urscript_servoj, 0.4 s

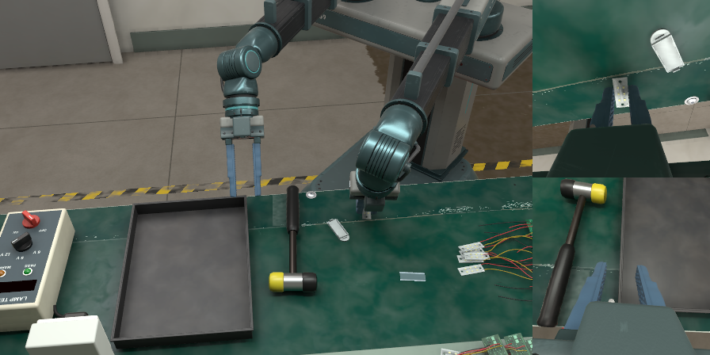R joints -13 109 114 25 -53 -39, 777 88 76, 51 47 -72, 69 -73 1, 34. L joints 14 124 160 11 -113 26, 635 269 32, -34 -26 -90, 61 -80 0, 16. Torso joints 510. Camera 1289 630 789, -53 -51 -68, -66 75 -4
servoj([-0.2354, 0.109, 0.114, 0.4418, -0.9228, -0.6741]) # right
rq_move(147) # right
servoj([0.2359, 0.124, 0.160, 0.1843, -1.9715, 0.4536]) # left
rq_move(205) # left
set_torso([0.510])

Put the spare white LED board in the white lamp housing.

servoj([0.2425, 0.131, 0.166, 0.2804, -1.9114, 0.7531]) # left
rq_move(217) # left
